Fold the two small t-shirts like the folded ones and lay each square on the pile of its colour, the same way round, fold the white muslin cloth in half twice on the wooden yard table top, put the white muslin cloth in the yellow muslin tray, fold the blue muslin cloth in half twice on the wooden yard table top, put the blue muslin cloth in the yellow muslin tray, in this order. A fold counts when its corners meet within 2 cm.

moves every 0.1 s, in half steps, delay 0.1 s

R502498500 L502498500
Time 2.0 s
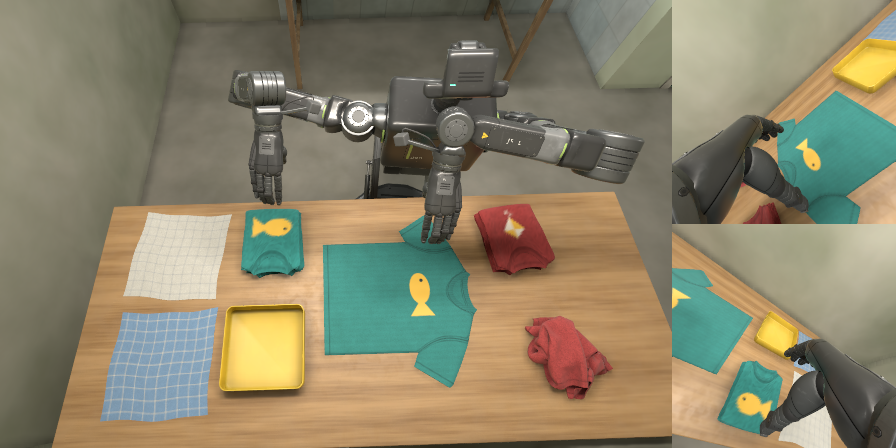C565 R467689372500600500491500400096t515488623i521606624m504606625r487607622l472604602e440691448 L555690347500600500509500600096t515512623i521394624m504394625r487393622l472396602e636647358

E490499
E466497
E433494
E401491
E377488
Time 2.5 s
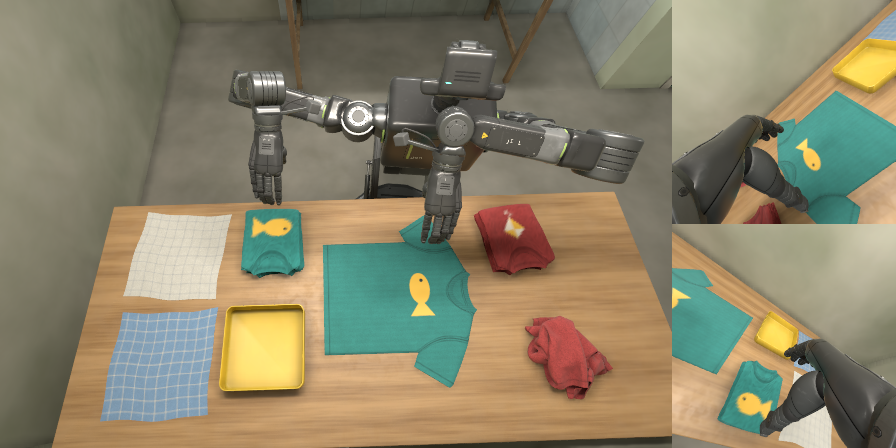C565 R467689372500600500491500400096t515488623i521606624m504606625r487607622l472604602e440691448 L555690347500600500509500600096t515512623i521394624m504394625r487393622l472396602e636647358

E368488
E377488
E401491
E436494
hold
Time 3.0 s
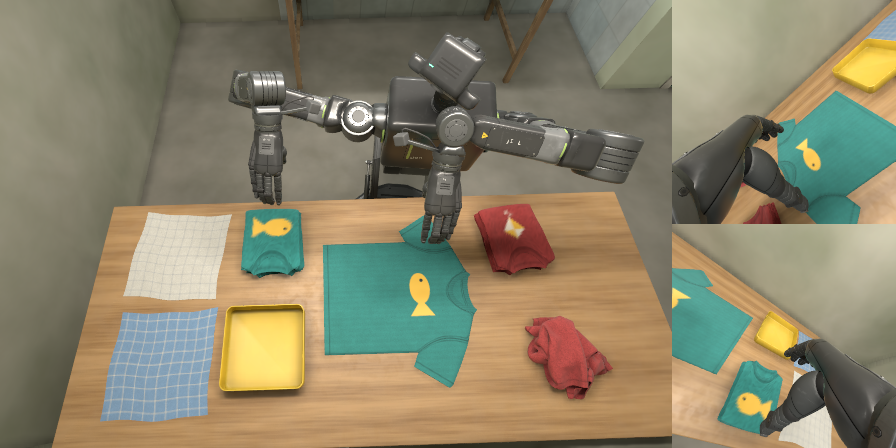C565 R467689372500600500491500400096t515488623i521606624m504606625r487607622l472604602e440691448 L555690347500600500509500600096t515512623i521394624m504394625r487393622l472396602e636647358

hold
hold
hold
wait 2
R503496500
R504488501e502486510 L503490503e494504492
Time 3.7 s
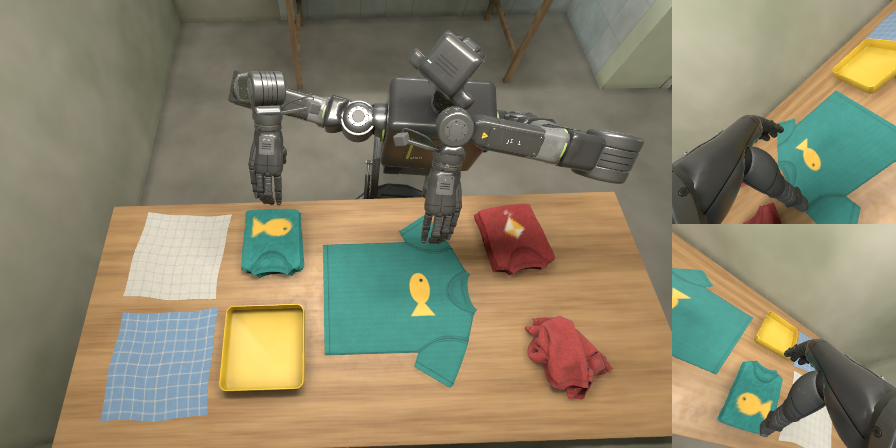C565 R467689372500600500491500400096t515488623i521606624m504606625r487607622l472604602e440691448 L555690347500600500509500600096t515512623i521394624m504394625r487393622l472396602e636647358

R503472503e504466520 L502474504e490504484
R503456505499500502500e505448522 L502456504499500502500e489496482
R505446504e503442515 L503446503e488488487
R504442501e501442508 L503446503e487484491
R503450497e499448504 L503454500e488484492
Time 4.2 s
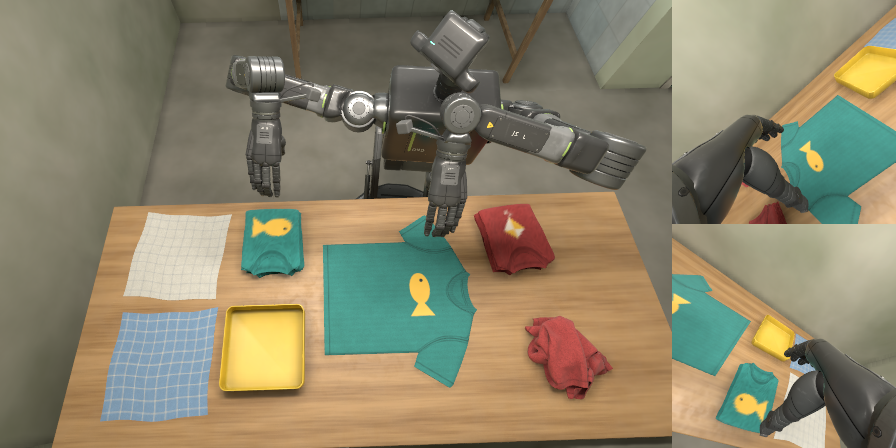C565 R468680373500600499492499400096t515488623i521606624m504606625r487607622l472604602e440681451 L556680348500600499509501600096t515512623i521394624m504394625r487393622l472396602e635646355

R501456496e499452507 L501458498e490482494
R501458496e499452507 L501460496e488484492
R501464496e499452510 L501466496e488490490
R504478495501500498500e501466508 L502482494e488504487
R504492495e500486506 Le489514488
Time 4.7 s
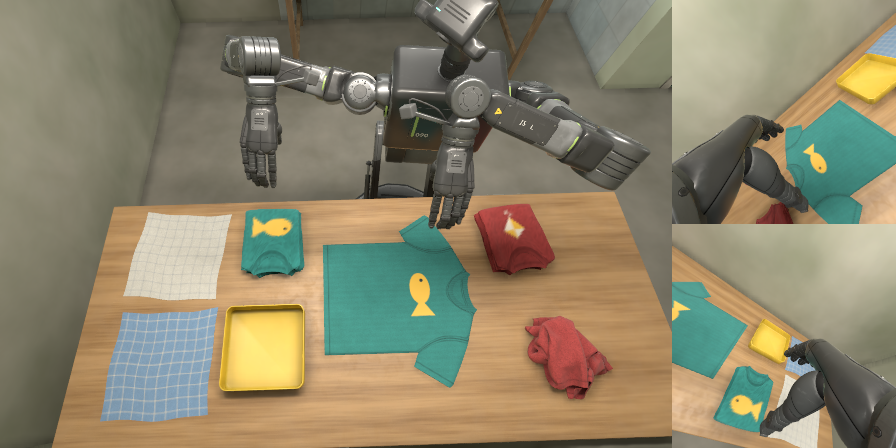C565 R467669372500600499491499400096t515488623i521606624m504606625r487607622l472604602e440667453 L555670347500600499509501600096t515512623i521394624m504394625r487393622l472396602e632642353

R503500497 L503502497501500498500
hold
hold
hold
E509502
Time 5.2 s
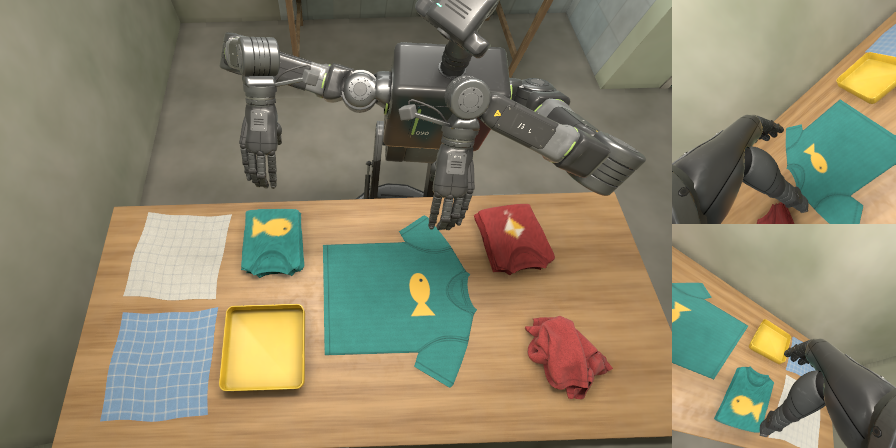C565 R467669372500600500492500400096t515488623i521606624m504606625r487607622l472604602e441666453 L555670347500600500509500600096t515512623i521394624m504394625r487393622l472396602e631644352

E533507
E565514
E596521
E611524
E609523
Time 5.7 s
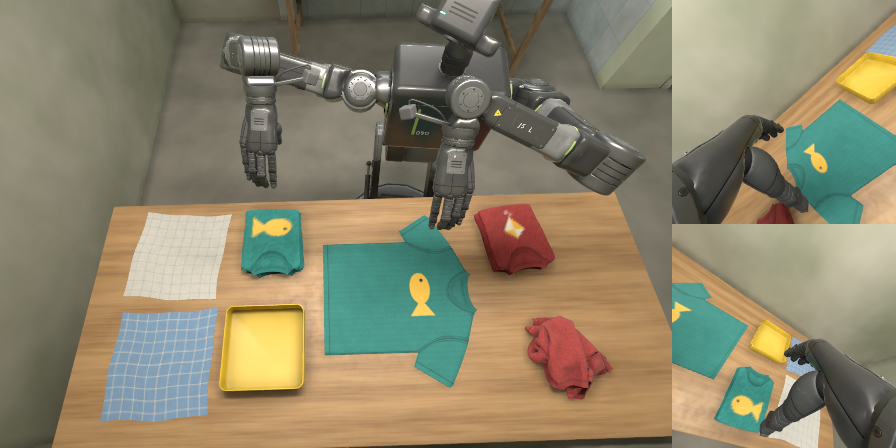C565 R467669372500600500491500400096t515488623i521606624m504606625r487607622l472604602e441666453 L555670347500600500509500600096t515512623i521394624m504394625r487393622l472396602e631644352

E586518
hold
hold
hold
hold
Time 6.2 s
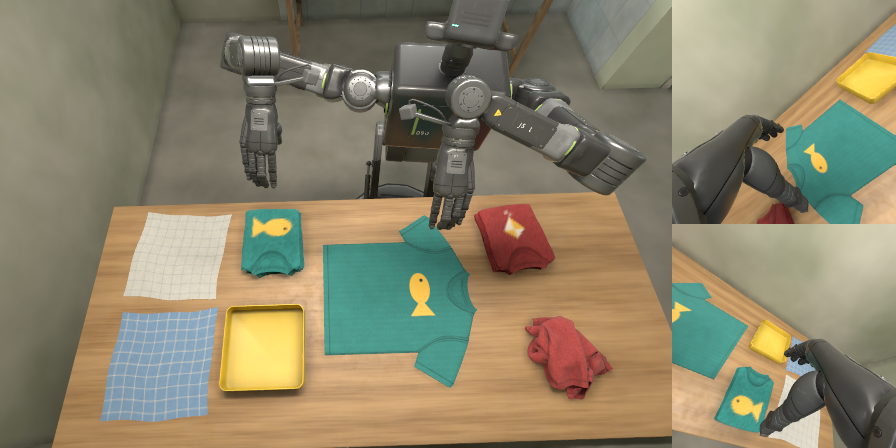C565 R467669372500600500491500400096t515488623i521606624m504606625r487607622l472604602e441666453 L555670347500600500509500600096t515512623i521394624m504394625r487393622l472396602e631644352

hold
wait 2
R508508488t500501500i500499500m500499500r500499500l500499500 L507510494t500499500i500501500m500501500r500501500l500501500e513494503
R512520479t500502501i500498501m500498500r500498500l500499501 L513522487t500498501i500502501m500502500r500502500l500501501e522488507
R514528472t500506502i500497501 L516528482t500493502i500504501m500503500e528488508
R516528470500498502500t500502501i500498501m500497500r500498500l500498501 L516528482500498502500t500498501i500502501r500502500l500502501e526488508
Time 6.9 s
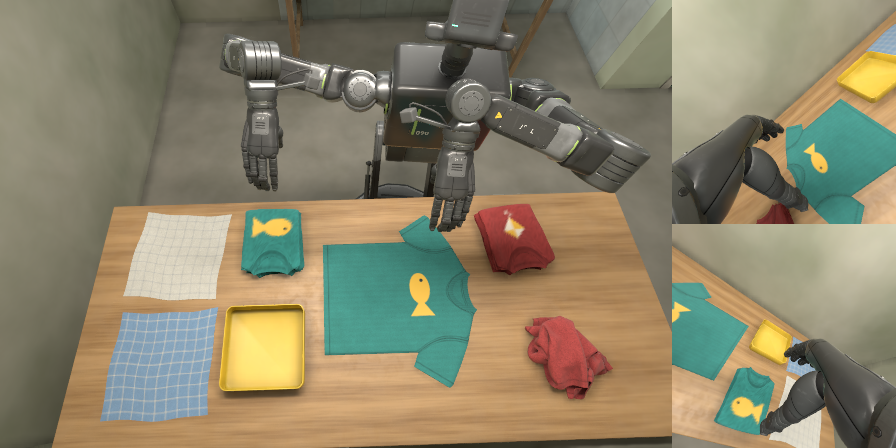C565 R468672370500600500492500400096t515489623i521604625m504605625r487606622l472603603e440666452 L556672346501600500509500600096t515511623i521396625m504395625r488394622l472397603e634643352

R515530468m500498500l500499501 L518532482r500502500l500501501e526490508
R517532465t500501500i500498500m500498500r500498500 L520534479500498500500t499500500i500501500m500502500r500502500e526494506
R518538463500498500500t500504501r500498500l500499501e495512477 L521538477t500496501i500503501m500501500r500502500l500501501e523504501
R519542459t500510502i500495501m500497500r500496500l500497502e499490488 L521540475500498500500t500498500i500501500m500502500r500502500l500499500
R520544454498498500500t500501500i500499500m500499500l500498501e502478491 L524546472t500496501i500502500r500503500l500503501
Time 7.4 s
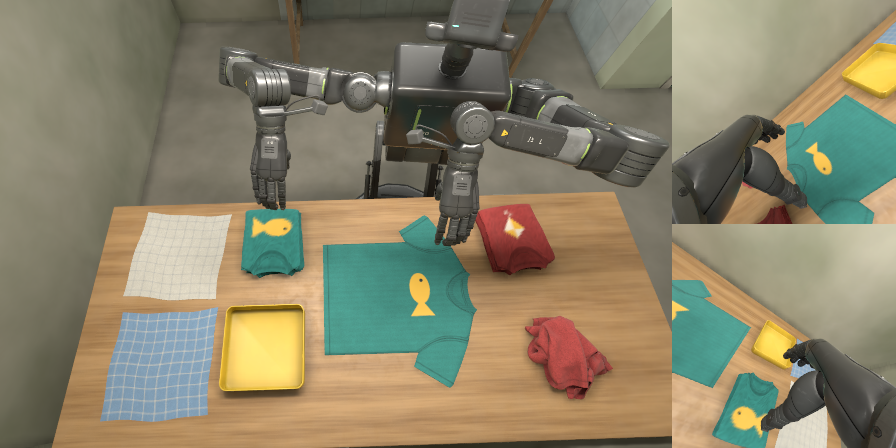C565 R472681361500600500493500400093t515493625i521600625m504602625r488603622l472602603e439669445 L561681340500600500507500600094t515507624i521399626m504398625r488397622l472398603e641641354

R524548452498498500500t500507501i500496501m500498500r500496500l500497502 L528550469500498500500t500488502i500507501m500504500r500505500l500504502
R525552447t500497499i500500499m500498500r500498500l500499500 L529556467t500498500i500498499m500505500
R524556443500498500500t500502500i500499500r500496500l501496502 L529558467500498500500t500500499i500498498m500505500r500505500l500502501
R526560441t500513501i500494501m500495500 L531560464498496502500i500498497m500504500r500503500
R527562439498498500500t500501499i500497500r500496500l500497501 L532564462t500500499i500504498m500505500r500505500l500502501
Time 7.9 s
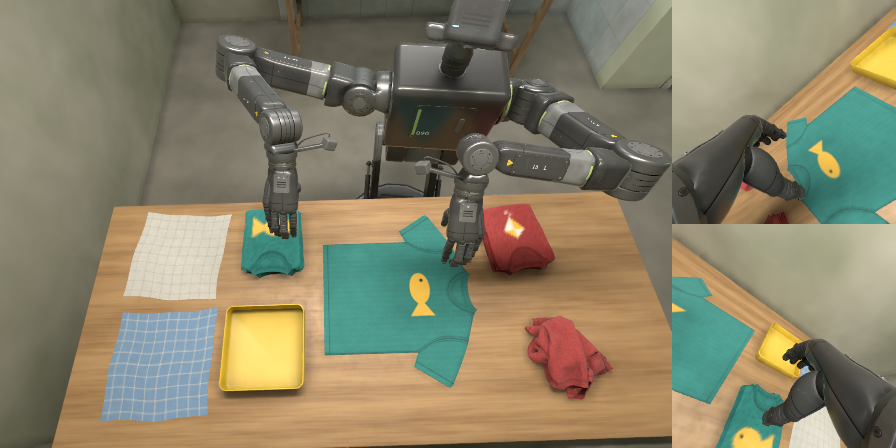C565 R477695348500600501495501400086t515498625i521597626m504599625r488597622l472596606e441657441 L567695332500600500506499600082t515501625i521405627m504403625r488403622l472404607e648650351

R529564436498496500500t500499499i500498499m500495500r500496500 L534566461500498500500t500497499i500501499r500503500l500502501
R529566436t500496498i500500499m500495500r500495500l500497501 L534568461500496500500i500504500m500505500r500505500l500504502e524536497
R529568436498498498500t500501499i500497499m500495500r500496500l500498501 L534568461t500496500
R527566437496498499500t500504500i500495500m500495500r500495500l500496502 L532566462500498500500t500493501i500504500r500505500l500504501
R527566437t500505500i500495500m500495500 L534564461500498500500t501481500i500510500m500505500
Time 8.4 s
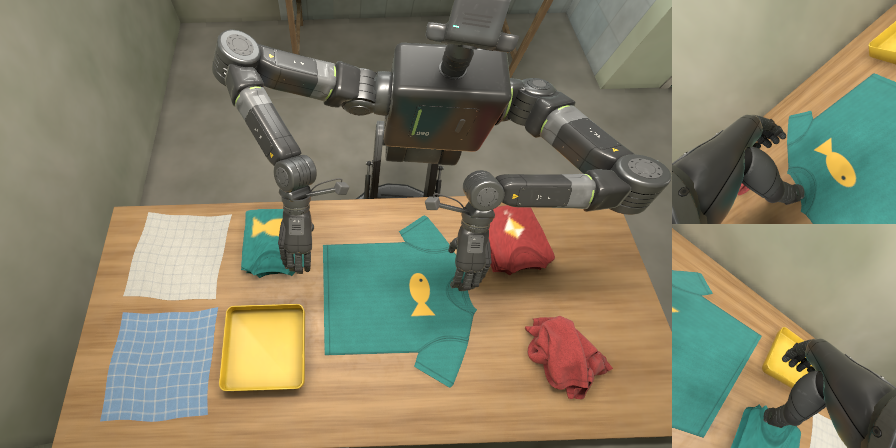C565 R484713332500600501497501400075t515502624i521593625m504592625r488591622l472592608e447644422 L575714321500600500503500600073t515498624i521410625m504410625r488410621l472408608e656661350

R527564439498498500500t500507500m500498500r500495500l500495501 L535564463498496500500t500496500i500504500r500504500l500504501
R526560441498496500500t501518499i500491500m500496499l500497500 L533562464t500499499i500503500m500504500
R525558445t500503500i500495500m500496500r500496500l500497500 L529560467500498500500t500498500i500504500m500503500r500504500l500504500e517530502
R523554448498498500500t499500500i500496500m500495500 L528556469500498500500t500499500i500502500r500502500l500501500e515528503
R522550450t500502500i500498500m500498500r500497500l500497500 L526550471t500496500i500503500r500504500l500503500e513526503
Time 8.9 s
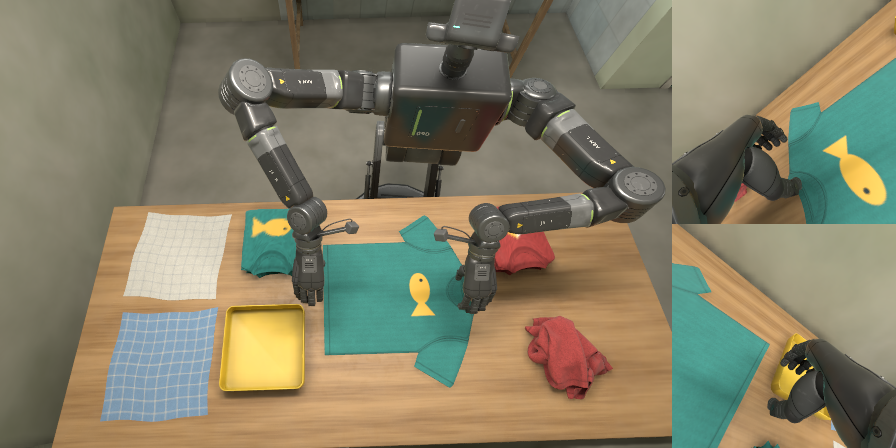C565 R490731316499600501500501400053t516516624i521583625m504585625r488584622l473586609e455644399 L583731311500600501501499600058t515489624i521417625m504415625r488415621l472414610e662671350

R520544454498498500500t499500500m500498500l500499500 L525546476500498500500t500487498i500507499m500505499l500502500e509526502
R519540459t500503500i500498500r500497500l500497500 L523542476498496500500t500499500i500502500m500505500r500503500l500504500e509524502
R516538464t501511499i500493500m500496500 L522540479t500497500i500503500m500502500e504522501
R515534466t500501500i500497500m500496500r500497500l500497500 L520536479t499505501i500499501m500502501r500502500l500502500
R514530470498498500500t500504500i500497500m500498500 L516532482
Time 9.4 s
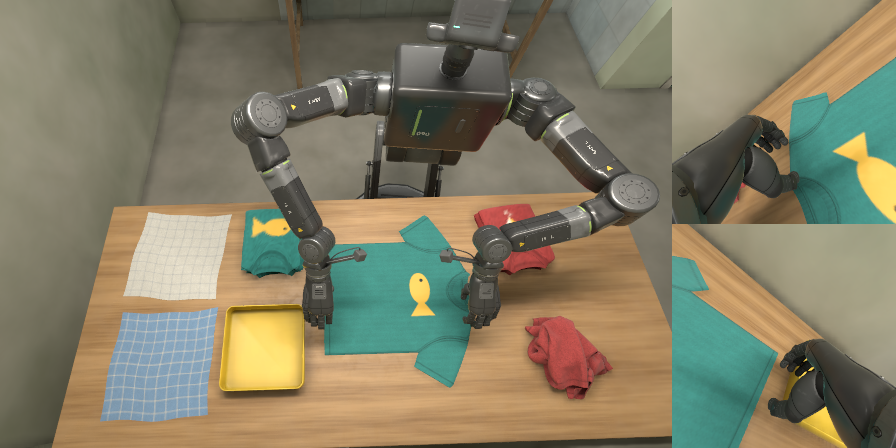C565 R495743304499600501502501400048t515517624i521579625m504581625r488580622l472582609e462650384 L589744304500600500498500600046t515482624i521422625m504421625r488420622l472419609e664678350

R512528473t499496500m500498500r500498500 L515528484500498500500t500501500i501500500m500502500r500502500l500502500
R511526475m500498500l500499500 L515526486m500502500r500502500
R511522477 L513522487i500501500
R507512486i500501500 L508514492
hold
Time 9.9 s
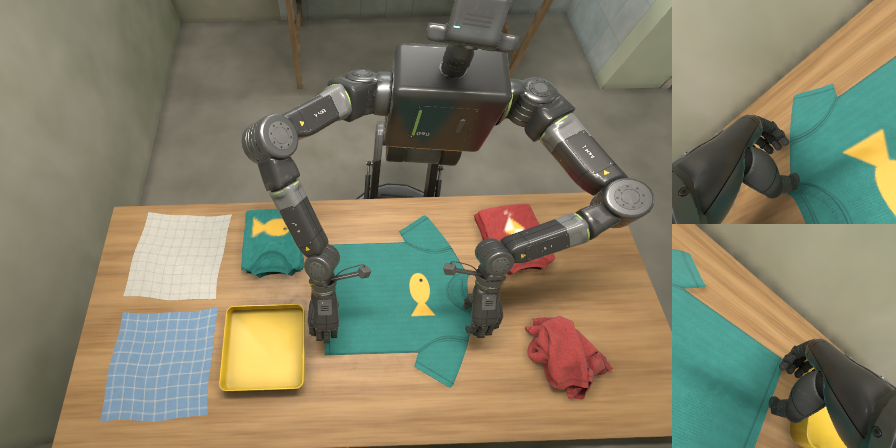C565 R498751296499600500503500400045t515517624i521576625m504577625r488578622l472580609e467656376 L593752299500600500498500600045t515483624i521423625m504423625r488422622l472421609e665682351

hold
hold
hold
hold
R501496504 L501496504
L501496504
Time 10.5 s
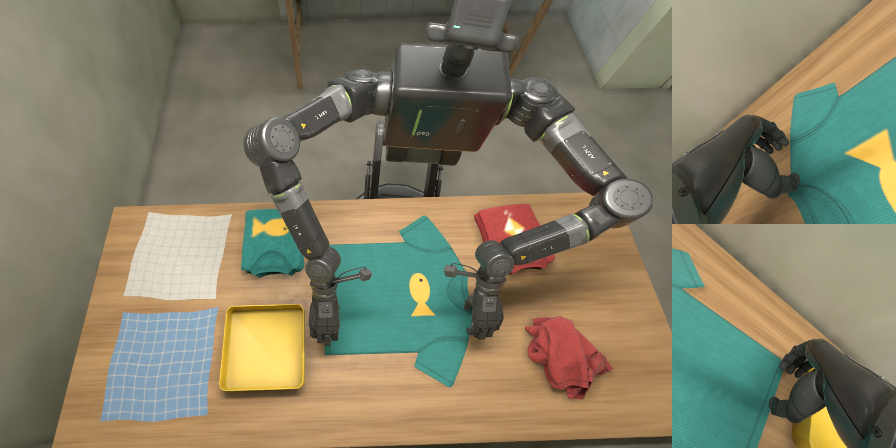C565 R499752295499600500503500400045t515517624i521577625m504577625r488578622l472580609e468656375 L593752299500600500497500600045t515483624i521423626m504423626r488422622l472421609e665683351

hold
hold
R503482505
R506464509
R512442516e491470523
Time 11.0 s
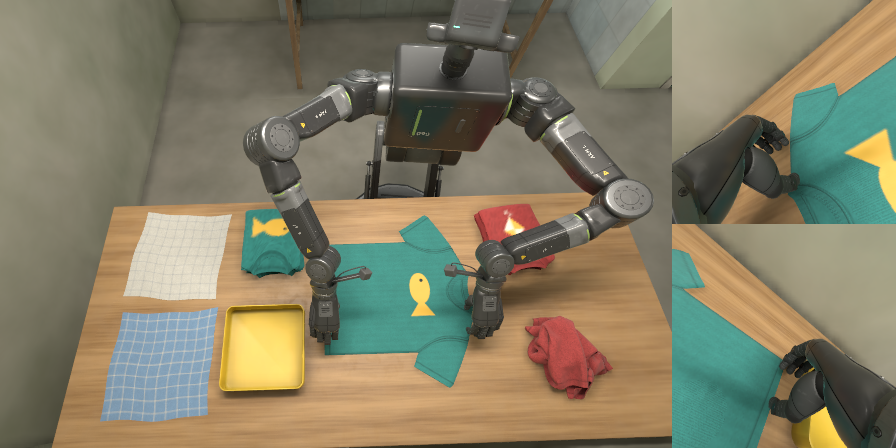C565 R499751296499600500503500400045t515517624i521577625m504577625r488578622l472580609e468656376 L593752299500600500497500600045t515483624i521423626m504423626r488422622l472421609e665683351

R515426521e481470533
R516406525e480464539
R516396527
R518404527
R517414523
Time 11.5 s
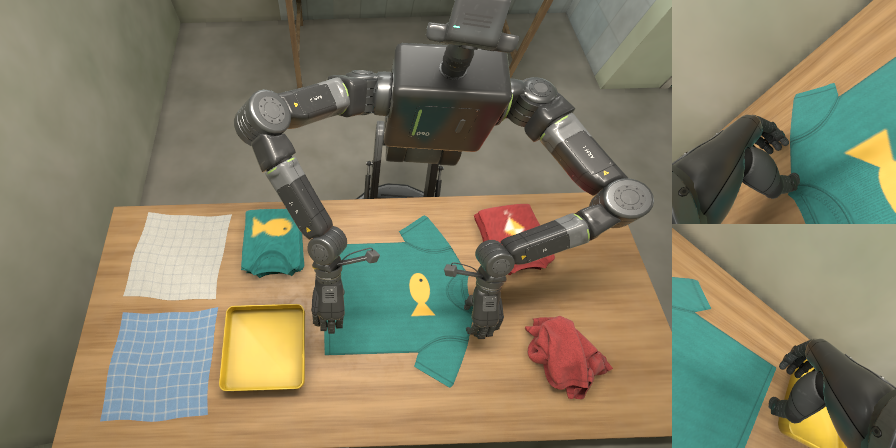C565 R502731301499600499502499400045t515517624i521577625m504577625r488578622l472580609e464646385 L593752299500600500497500600045t515483624i521423626m504423626r488422622l472421609e665682351

R512434518
R507454513e491494516
R504478507
R503492503
hold
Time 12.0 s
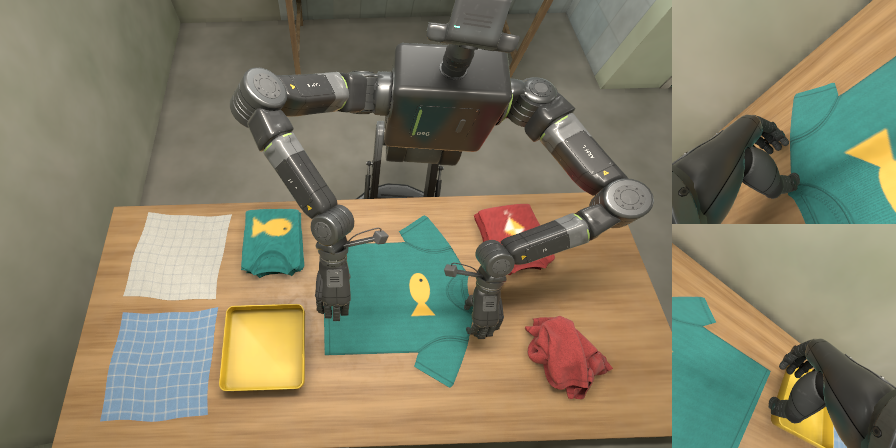C565 R505716305499600500502500400045t515517624i521577625m504577625r488578622l472580609e462641391 L594752299500600500497500600045t515483624i521423626m504423626r488422622l472421609e665683351

hold
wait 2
R500496502
R497494503
R489490505498500500500
R479486507496502501500
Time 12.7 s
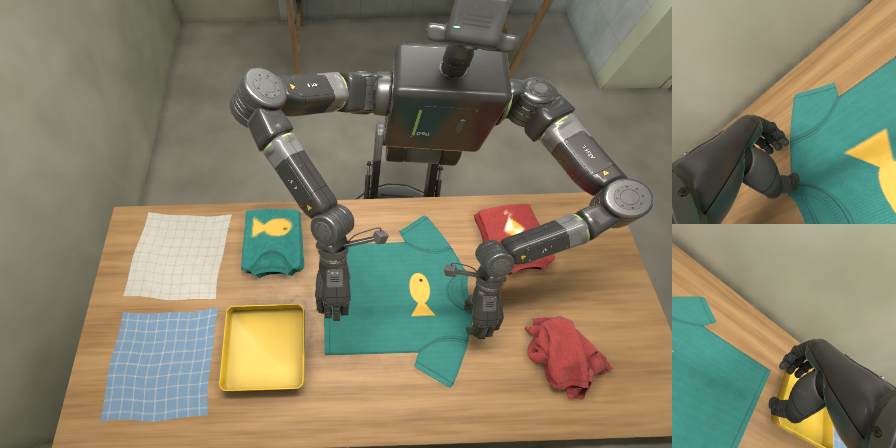C565 R504715305499600500503500400045t515517624i521577625m504577625r488578622l472580609e462641391 L593752299500600500497500600045t515483624i521423626m504423626r488422622l472421609e665683351

R472480511497504503500
R464474512497506503500e490488527
R456470516495508503500e487486534
R451468521495508503500e481490541
R448466524495508503500e478494546
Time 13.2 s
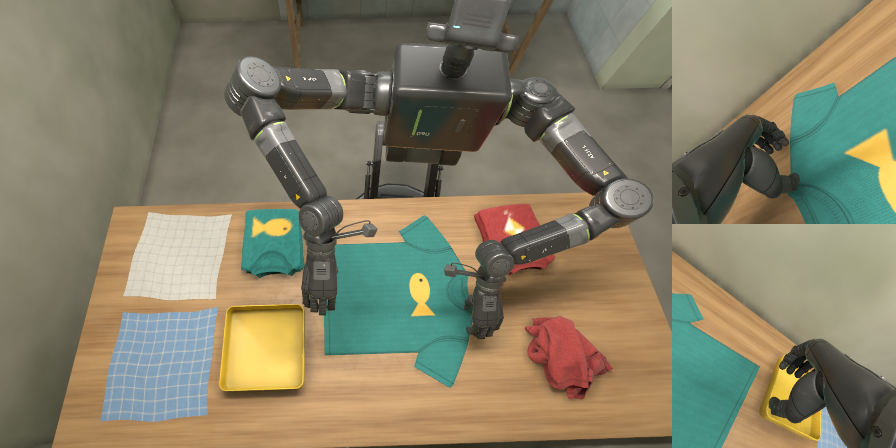C565 R496710307497600496499496400045t515517624i521577625m504577625r488578622l472580609e459639398 L593752299500600500497500600045t515483624i521423626m504423626r488422622l472421609e665682351

R443464527493510504500e477496552
R442464534493510504500e476498559
R443464537492510502500e473504563
R444466541492510502500e474510565
R447470545492510500500e472516568
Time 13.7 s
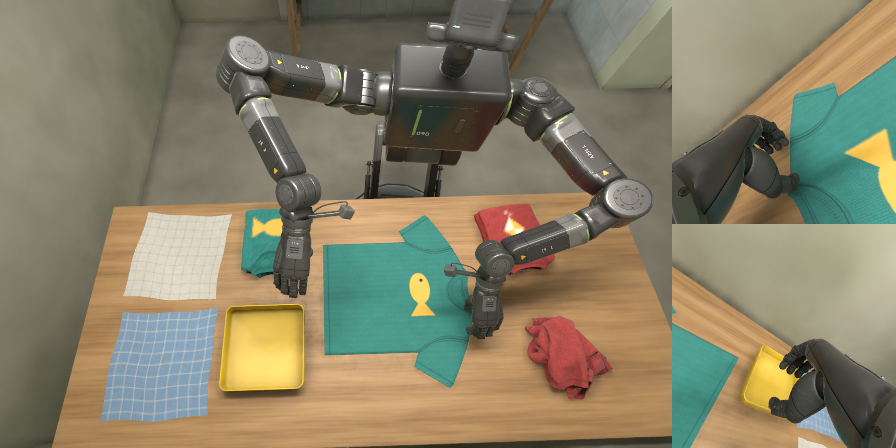C565 R481701314494599490490489401045t515517624i521577625m504577625r488578622l472580609e452638413 L593752299500600500497500600045t515483624i521423626m504423626r488422622l472421609e665683351

R451476546493510495500e472524568
R455482545492510494500e472534566
R463490543492510492500e472544560
R474494541492508490500e475550555
R486500536493504489500e476556548
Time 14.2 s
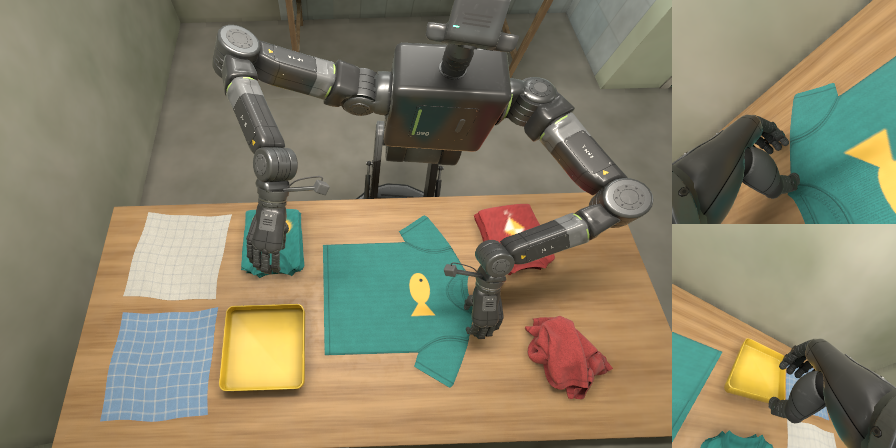C565 R468696325498598482481482404045t515517624i521577625m504577625r488578622l472580609e444647431 L593752299500600500497500600045t515483624i521423626m504423626r488422622l472421609e665683351

R499504531493500489500e479564535
R512506524491498488500e482568529
R512516516493500485500e484574518
R494532499498504482500e485576505
R478552486503508479500e488582490
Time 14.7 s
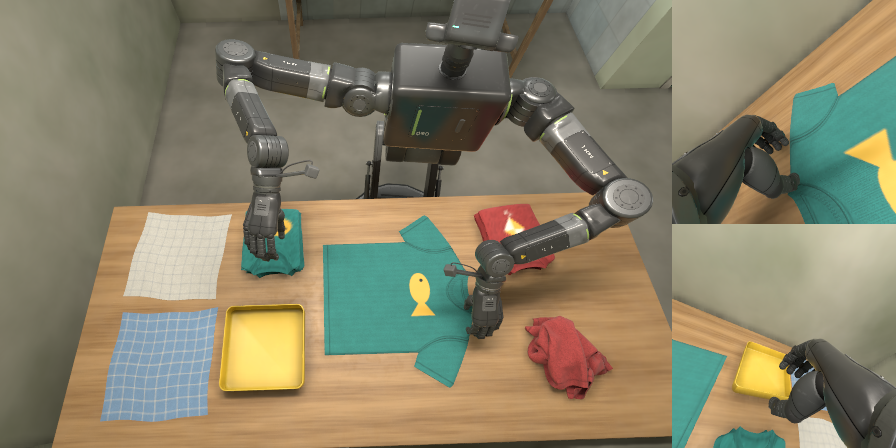C565 R467698332509596475477477405045t515517624i521577625m504577625r488578622l472580609e439664441 L593752299500600500497500600045t515483624i521423626m504423626r488422622l472421609e665683351

R478566476506508480500e492584473
R496568466506504482500e496584462
R516568462509500486500e501572451
R533558456508494490500e507556439
R547558455511490493500e510550434
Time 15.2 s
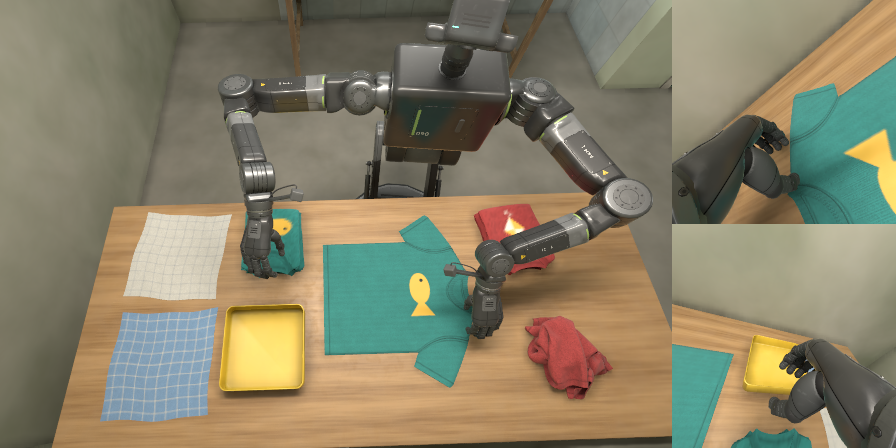C565 R465715325525594479470487406045t515517624i521577625m504577625r488578622l472580609e437685433 L593752299500600500497500600045t515483624i521423626m504423626r488422622l472421609e665682351

R557552452510488498500e514538427
R563542451509488502500e516524427
R564534455507486505500e520516426
R564526457506484507500e523508427
R563518459507486511500e523500431
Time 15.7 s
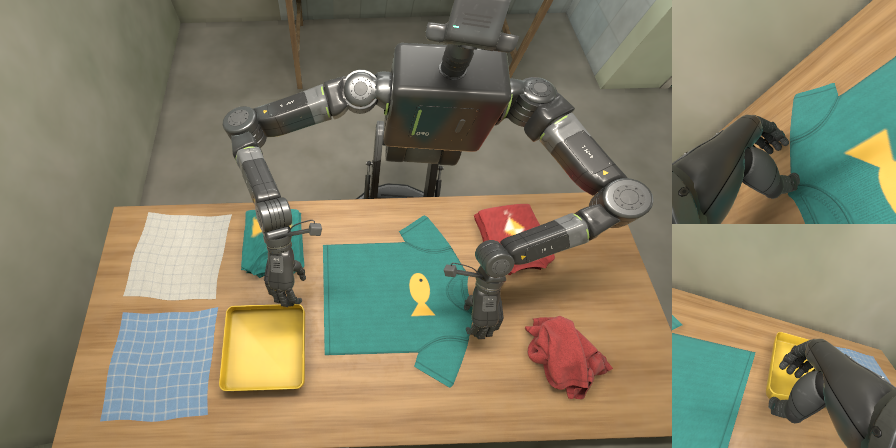C565 R480728312528595490480496402045t515517624i521577625m504577625r488578622l472580609e441695414 L593752299500600500497500600045t515483624i521423626m504423626r488422622l472421609e665683351

R559512462505486513500e525490431
R554508467504486516500e525484439
R547502471502486516500e525482445
R541498472502488516500e525474447
R532498476502490516500e524478453
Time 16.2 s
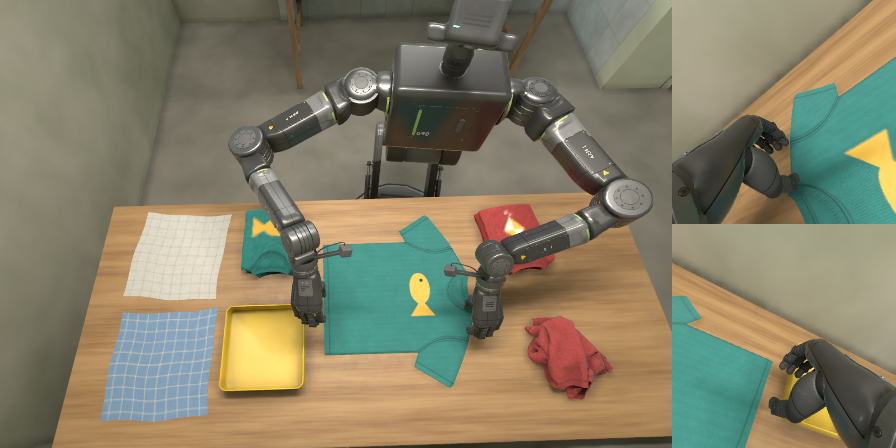C565 R494732303517598498494499400045t515517624i521577625m504577625r488578622l472580609e448692397 L593752299500600500497500600045t515483624i521423626m504423626r488422622l472421609e665682351

R528494479502492516500e522480462
R521494485499494515500e519478467
R518492488499494513500e517480474
R512492491500496510500e512482481
R508492492500496508500
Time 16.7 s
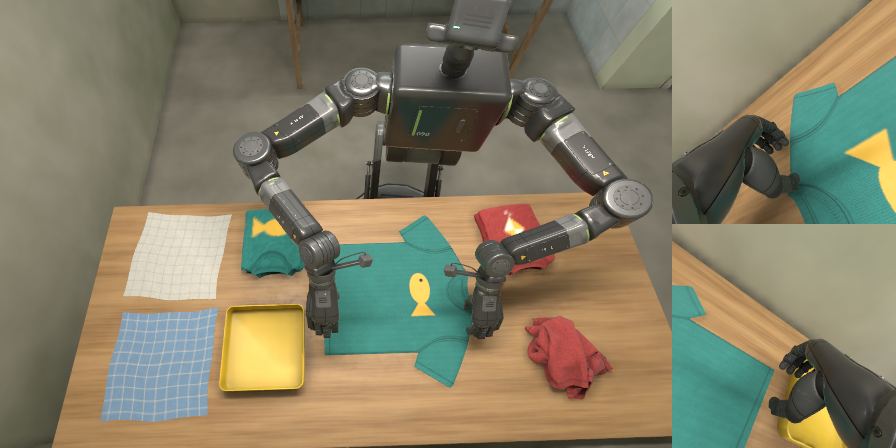C565 R500732297504600500501500400045t515517624i521577625m504577625r488578622l472580609e453686387 L593752299500600500497500600045t515483624i521423626m504423626r488422622l472421609e665683351

R505496497
hold
hold
R500504502
R498512502
